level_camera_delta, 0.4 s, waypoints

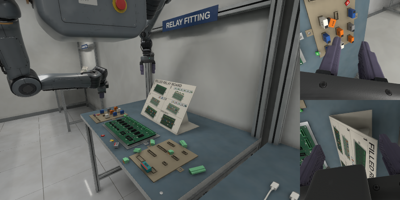R -20 131 1233, 0 100 0, 82 0 58, 94. L -336 240 1029, -24 73 64, -28 -68 68, 31. Base. Camera 443, -1 28 96, 100 4 0

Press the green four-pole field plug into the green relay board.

R500500500 L569555433505587555500
